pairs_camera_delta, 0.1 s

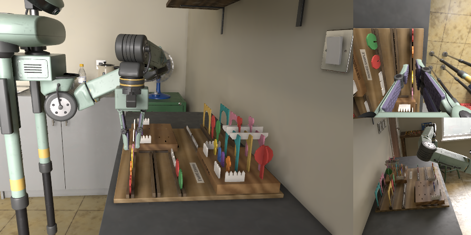R -121 64 779, -4 97 26, -99 -1 -12, 16. Base. Camera 386, 3 -97 -25

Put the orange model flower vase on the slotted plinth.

position x=+1 y=+28 z=-21 rotation rx=-0.5 ry=+0.0 rz=-0.3 | base forward=+0 left=+0 turn_left=+0.0
